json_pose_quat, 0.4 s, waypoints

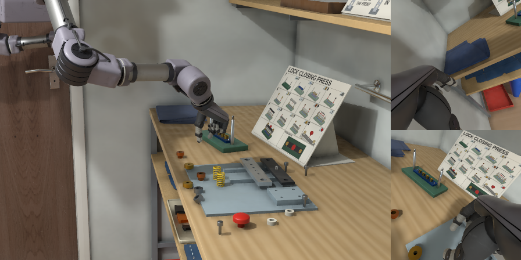R 429 -455 123, -7 23 -97, 98 22 -2, 19, tips 15 22 124, 22 69 126, 5 44 74, -11 41 66, -27 38 60. L 320 340 175, 0 0 -100, -100 0 0, 96, tips 15 12 123, 26 -105 124, 5 -106 125, -16 -106 122, -40 -102 103. Base. Camera -332 -1855 589, 44 86 -27, 89 -46 1
{"right": {"position": [0.429, -0.455, 0.123], "rotation": [0.098, -0.620, -0.775, -0.068], "gripper": 0.019, "thumb": [0.015, 0.022, 0.124], "index": [0.022, 0.069, 0.126], "middle": [0.005, 0.044, 0.074], "ring": [-0.011, 0.041, 0.066], "little": [-0.027, 0.038, 0.060]}, "left": {"position": [0.320, 0.340, 0.175], "rotation": [0.001, 0.707, -0.707, 0.001], "gripper": 0.096, "thumb": [0.015, 0.012, 0.123], "index": [0.026, -0.105, 0.124], "middle": [0.005, -0.106, 0.125], "ring": [-0.016, -0.106, 0.122], "little": [-0.040, -0.102, 0.103]}, "base": [0.000, 0.000, 0.000]}

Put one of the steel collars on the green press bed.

{"right": {"position": [0.347, -0.578, 0.088], "rotation": [0.136, -0.672, -0.721, -0.102], "gripper": 0.020, "thumb": [0.015, 0.023, 0.124], "index": [0.023, 0.071, 0.126], "little": [-0.027, 0.038, 0.059]}, "left": {"rotation": [-0.001, 0.707, -0.707, 0.000]}}
